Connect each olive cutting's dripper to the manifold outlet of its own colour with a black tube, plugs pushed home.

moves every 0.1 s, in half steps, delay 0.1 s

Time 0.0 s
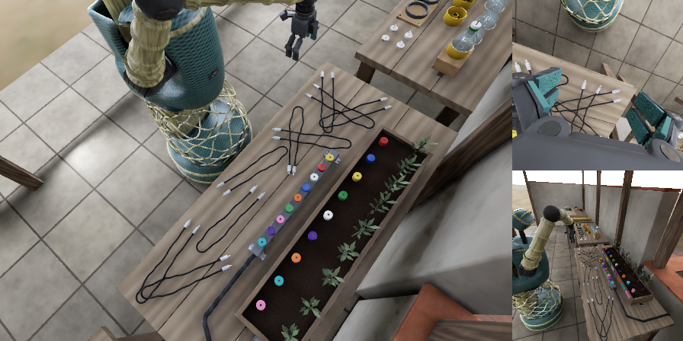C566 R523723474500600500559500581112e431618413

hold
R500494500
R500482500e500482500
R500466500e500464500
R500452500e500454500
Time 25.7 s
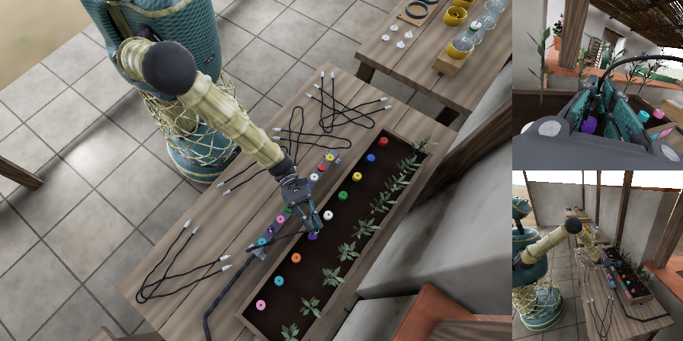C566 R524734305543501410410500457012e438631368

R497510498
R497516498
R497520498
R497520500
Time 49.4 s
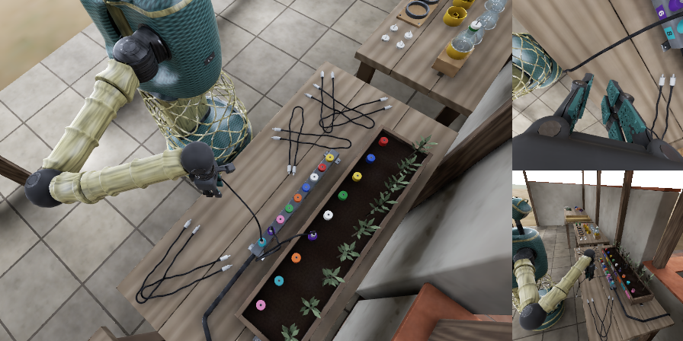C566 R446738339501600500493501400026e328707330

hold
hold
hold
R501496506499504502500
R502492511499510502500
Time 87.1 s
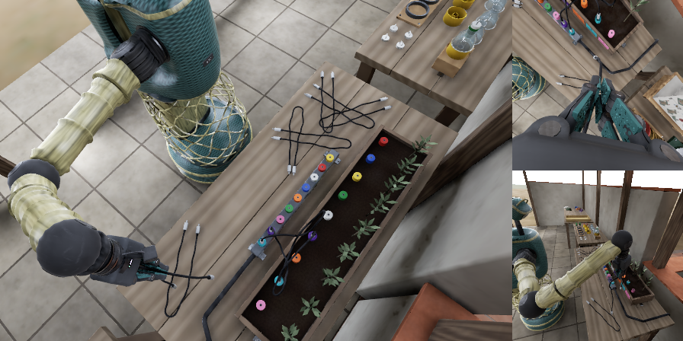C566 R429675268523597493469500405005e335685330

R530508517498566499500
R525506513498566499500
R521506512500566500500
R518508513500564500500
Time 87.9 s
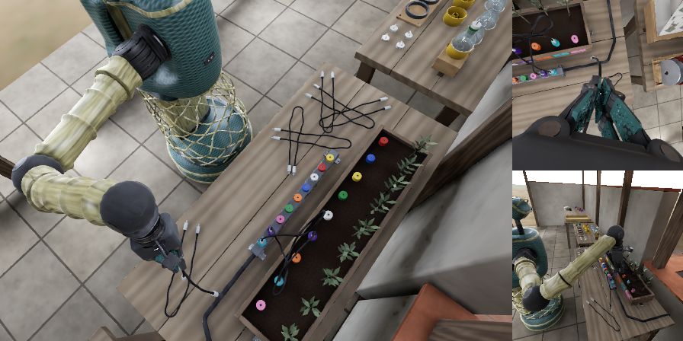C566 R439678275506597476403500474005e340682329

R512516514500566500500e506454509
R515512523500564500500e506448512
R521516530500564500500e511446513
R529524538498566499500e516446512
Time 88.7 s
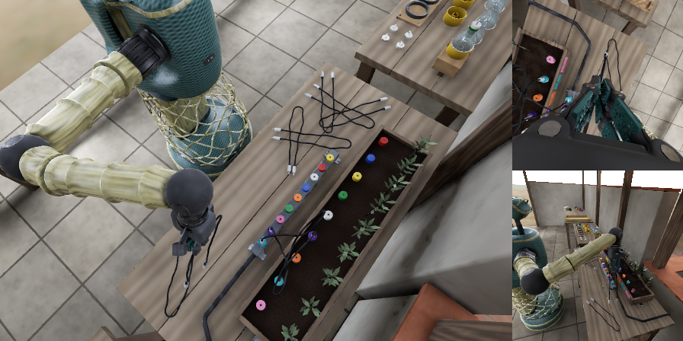C566 R450690289485597480420500560005e346659335

R523544585501508498500
R524550596501508498500
R529554607503510500500
R539558614502512501500
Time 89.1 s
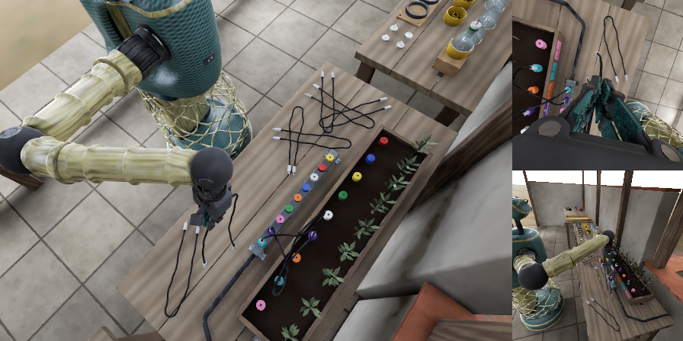C566 R455701308484597481426501567005e346657335

R543562615502514501500
R543566615501514498500
R537566613501516498500e545494495
R535572606501512498500e552498493
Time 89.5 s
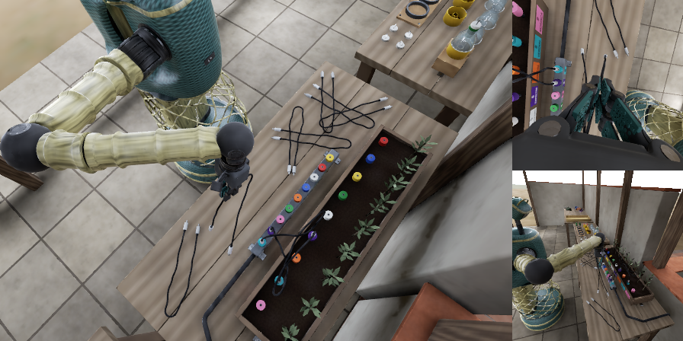C566 R464715332482597483434501575005e356654335

R539582597e559498493
R548590588e572500492
R551594583
R548592574
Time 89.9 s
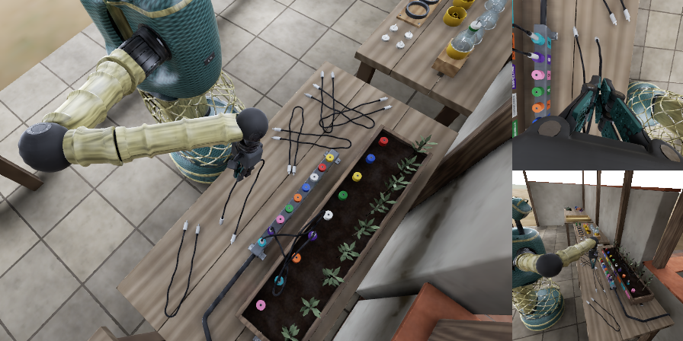C566 R472733352481597484437501578005e372653334

R541586564
R530580554502492497500
R523576546502486497500e552526493
R519568538501486498500e547526492
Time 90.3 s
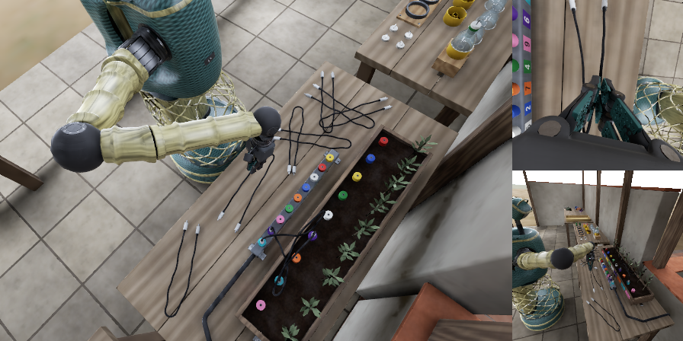C566 R480752365481597483435500576005e387656333

R515560530501490498500
R510546524
R502532521
R497520515500500500500
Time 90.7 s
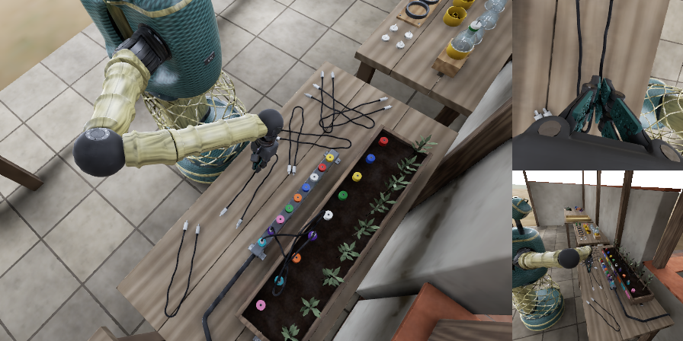C566 R483764371483597483430500572005e394659332

R493516510
R495512507
R497506505
hold
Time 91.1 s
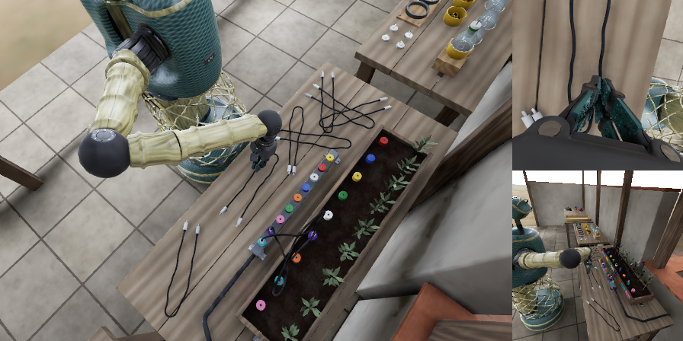C566 R481767373483597483430500572005e395660332

hold
hold
hold
hold
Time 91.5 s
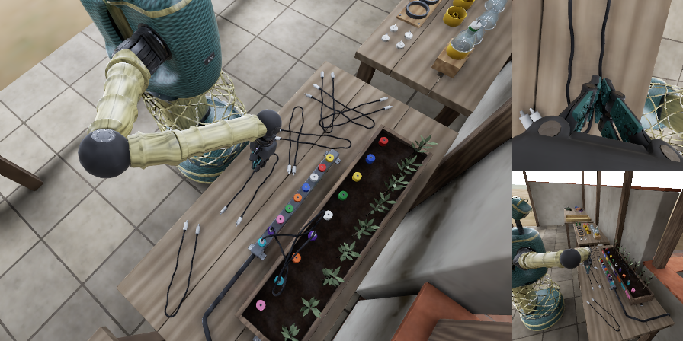C566 R481767373483597483430500572005e395660332

hold
R500500500
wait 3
R500498500500500500521
hold
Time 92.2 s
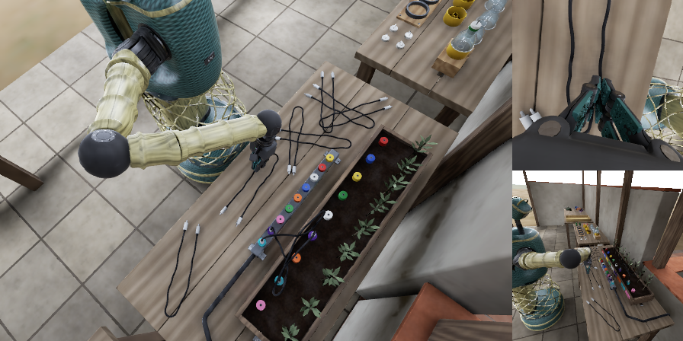C566 R481767373483597483430500572007e395660332

hold
hold
R502496501
R502490501
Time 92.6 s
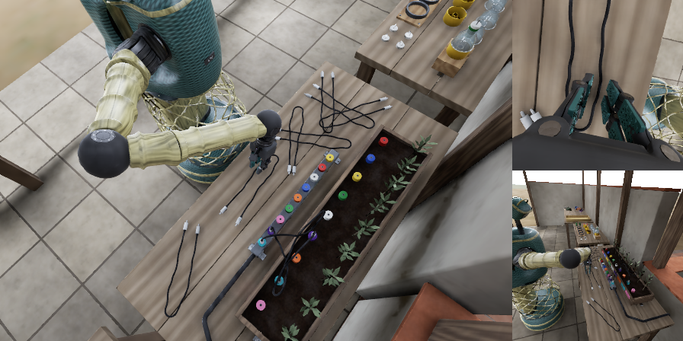C566 R481767373483597483430500572026e395660332

R500480500
R499470502
R499468502
R500476500
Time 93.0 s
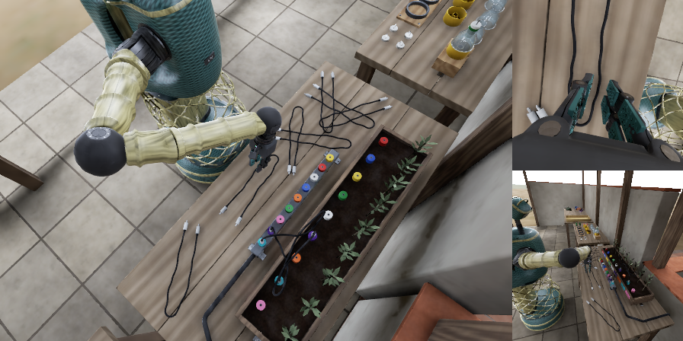C566 R481761373483597483430500572026e393657333

R500486500
hold
hold
hold
R501488498
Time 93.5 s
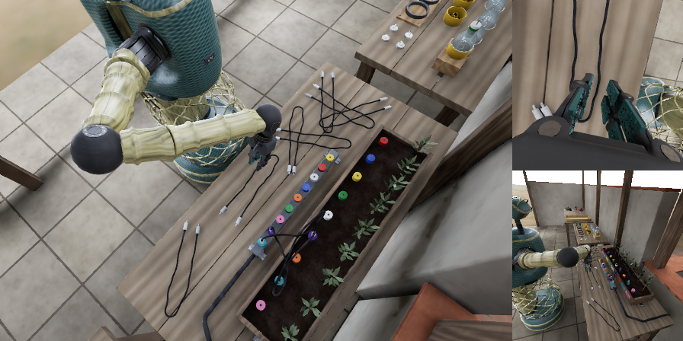C566 R481759373483597483430500572026e392656333

R499474494500498500500e486498500
R493460485501486498500
R489454475501470498500
R488454465503450500500
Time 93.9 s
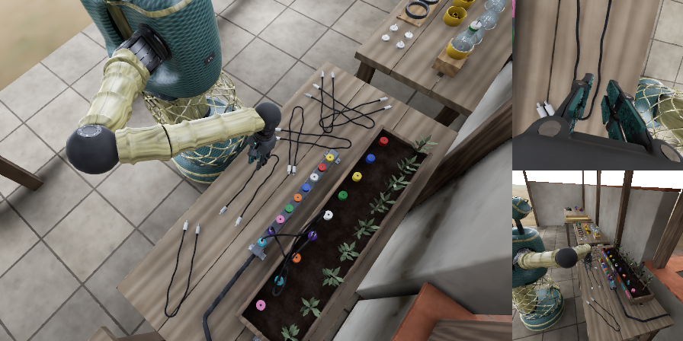C566 R480753371485597482425500566026e385655333

R487458459504436498500
R486464458504430498500e422524489
R485470460504430498500e424530490
R485476462504430501500e430530492
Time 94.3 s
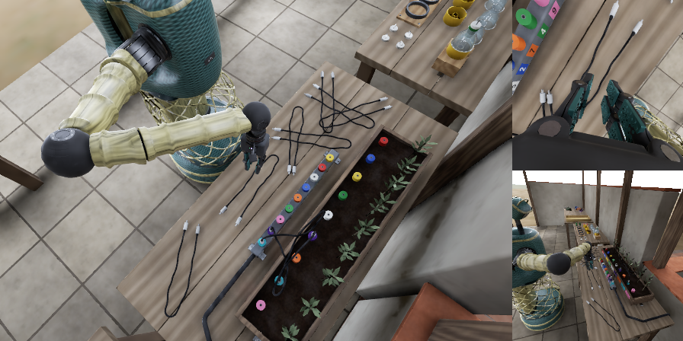C566 R477744362495598480403500524026e369660331

R487476463504428501500
R487478463504428501500
R485480462504428501500
R485482462503428502500
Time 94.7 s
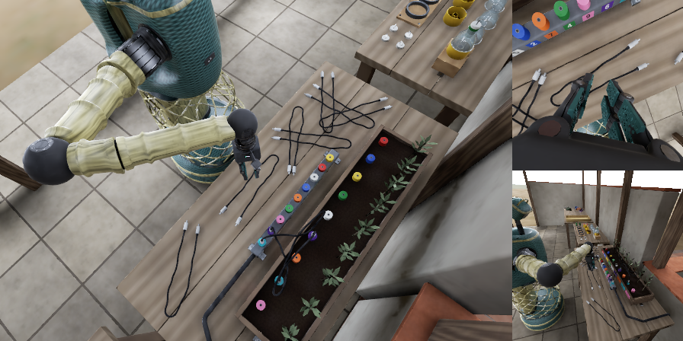C566 R474739353505599484404500471026e355666330

R487484463505430503500
R487484463505430503500
R487486463502428504500e467530498
R486486465502428504500
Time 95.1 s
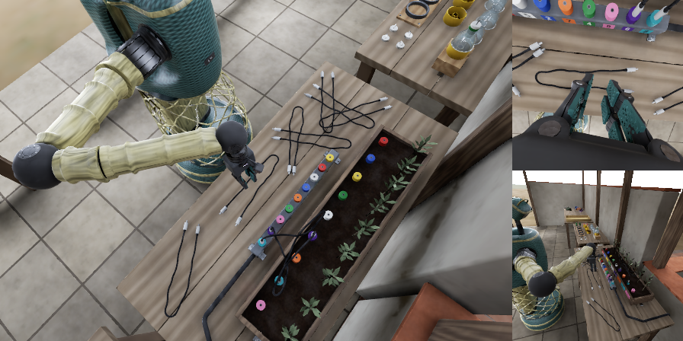C566 R471736345510599492433501426026e346672330

R486488465502428504500
R488488465501428506500
R486490465501428506500
R487492466501428506500
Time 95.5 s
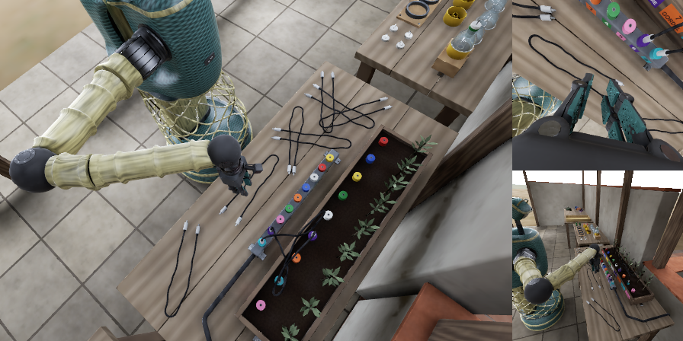C566 R468733337509600498481500402026e342676330

R486494465499428504500
R486496465498428506500
R486496465498428506500
R487500466497430505500e500510497
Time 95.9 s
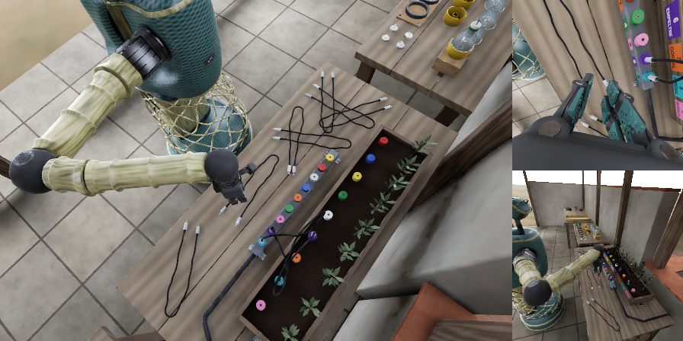C566 R464732329505600502534500406026e341677330

R487502466497430505500e498514496
R488506469498436503500
R489510475498446503500
R491514481496458502500
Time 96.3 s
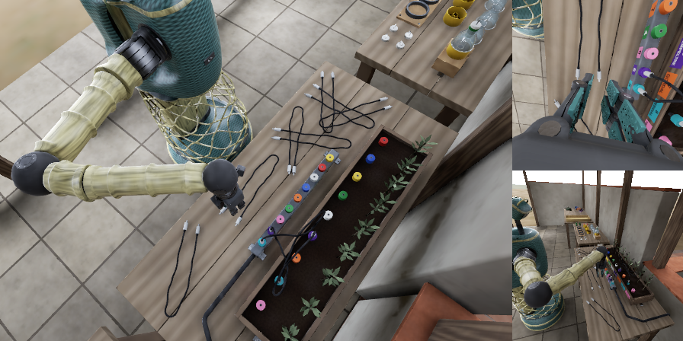C566 R462733322501600502575500434026e341680329

R495514487497470500500
R499514492499482502500
R500514497499492502500
hold
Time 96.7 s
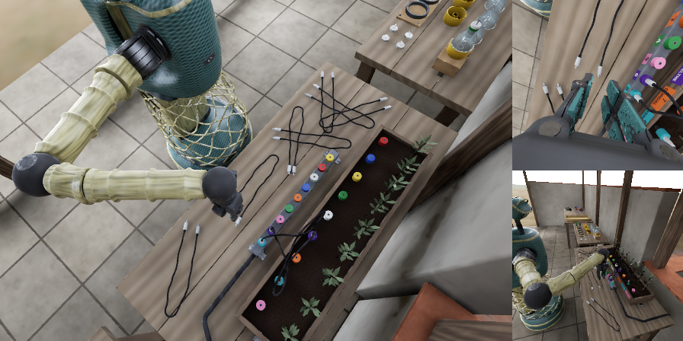C566 R461737319500600501587501450026e341681329

R499502502
hold
R502500501
hold
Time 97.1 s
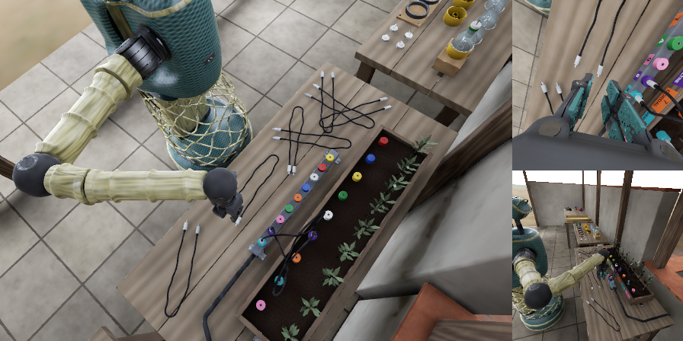C566 R460737319500600501587500450026e341681329

hold
R501504506
R506508509500498500500
R510516514
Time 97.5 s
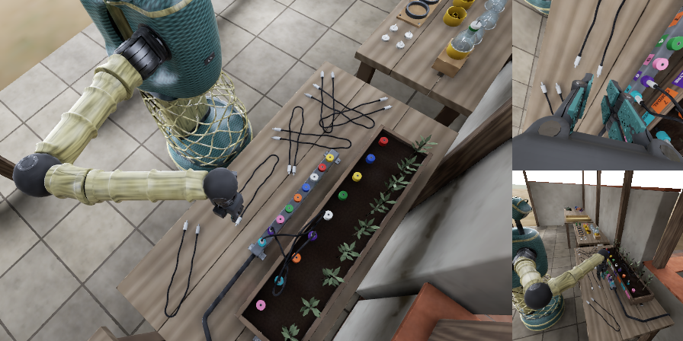C566 R461738319500600501587500450026e341681329

R513526517
R514542518
R514554518
R511568515498498499500
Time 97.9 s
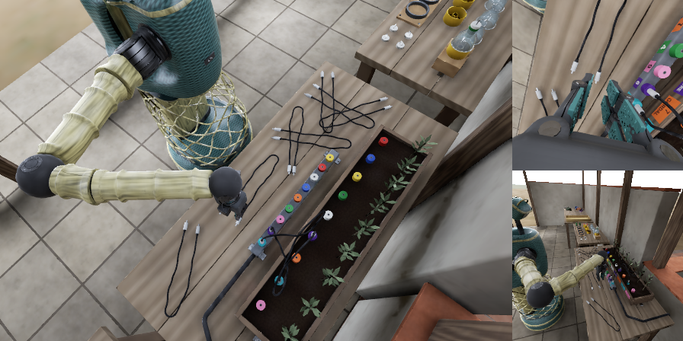C566 R464746323500600501587501451026e344682328

R506576512
R504574508
R502566504501500498500
R500554503
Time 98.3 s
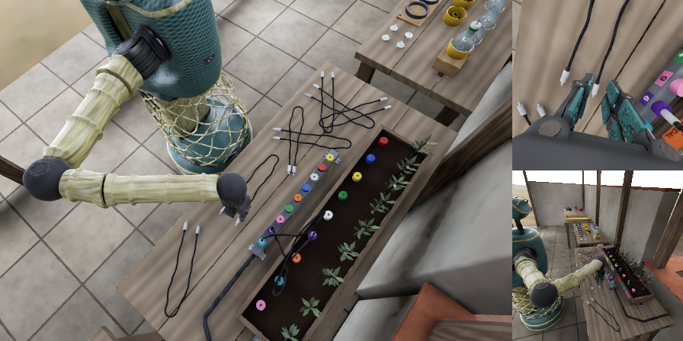C566 R465762325500600500587500451026e347685327

R500540503
R500526503
R500514500
R500506500
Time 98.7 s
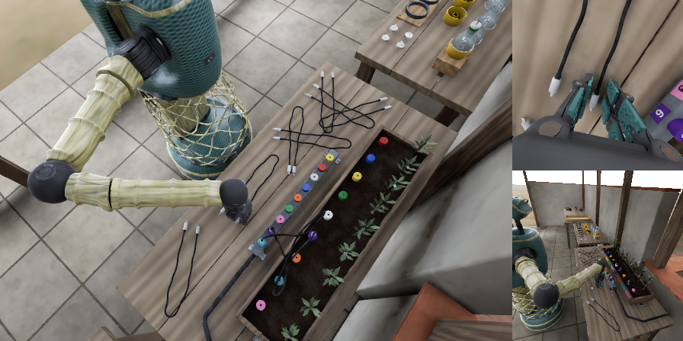C566 R465770325500600500587500451026e347687326

hold
hold
R499500502500500500474
Re496508499
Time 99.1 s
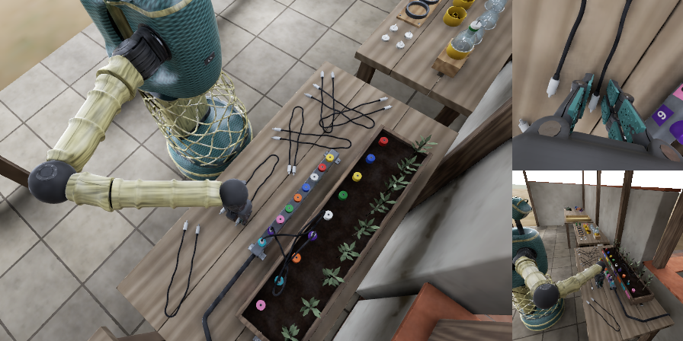C566 R465770325500600500587500451023e347687326

hold
R502500501
hold
hold
hold
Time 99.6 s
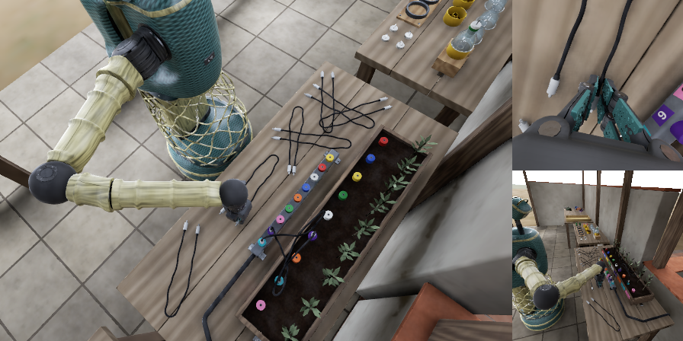C566 R465770325500600500587500451011e347688326

R502488501
R502472501
R502448504499500502500
R504430505500504500500
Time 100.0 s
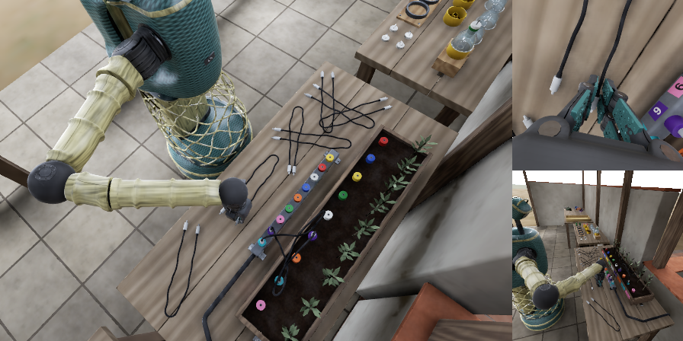C566 R465765325500600500587500451011e347686326

R513418507506518492500
R519418508511532481500
R521434508517540470500
R520456507520544462500
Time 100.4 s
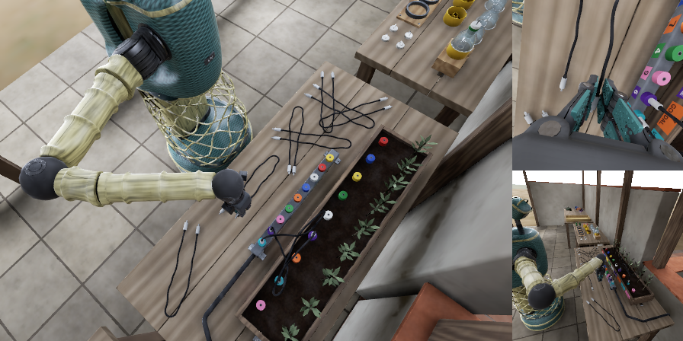C566 R469748326514599506575493434011e341684328

R520470507521546461500
R518476506522544459500
R519478504522544459500
R518482503522546459500
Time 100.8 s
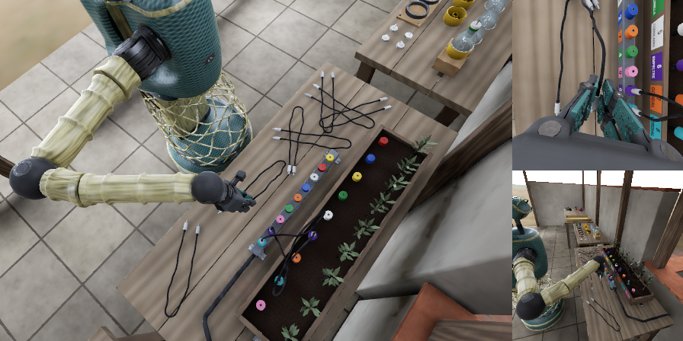C566 R473742327545589511546488412011e327692331

R519484501520546458500
R519486501519544457500
R519486501516544457500
R520488500514544456500
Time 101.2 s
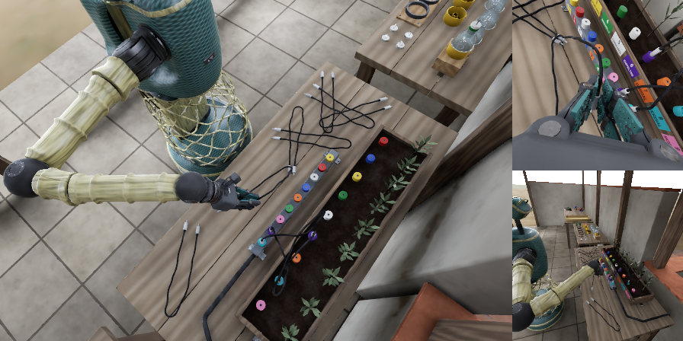C566 R477739327572570503511493401011e316700336

R517490500509538460500
R514492500506532465500
R513492499503528468500
R513494499503522472500
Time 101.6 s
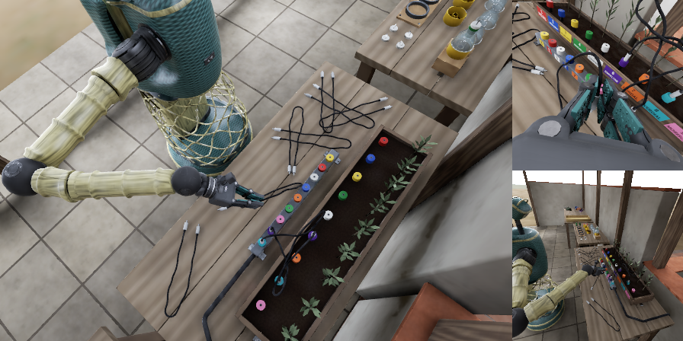C566 R480737327586549486484499401011e310705339

R512496501500518476500
R510496500497516476500
R510496500497516476500
R511494498497516476500
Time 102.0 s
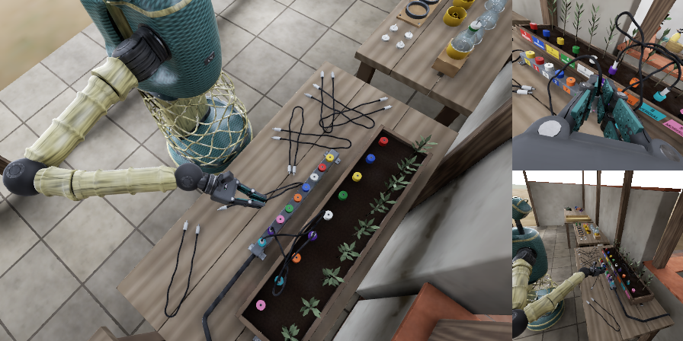C566 R482736326591533474472502404011e310706339

R512496497495516479500
R514496498492514480500
R514496498489514477500
R514498498489514477500e526506484
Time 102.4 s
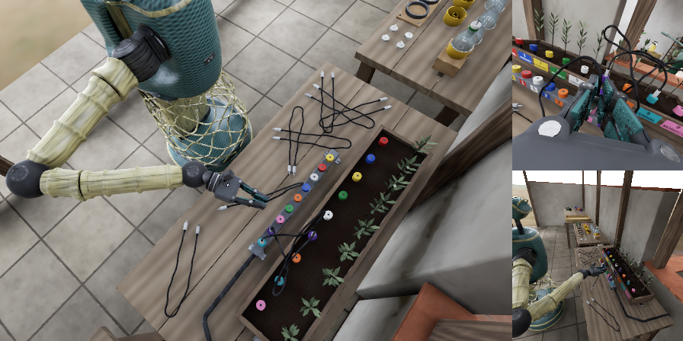C566 R485735326591517463462503407011e314706336

R525504493489512477500e544506477
R542514486486512478500e568504467
R547526482487510483500
R542532486
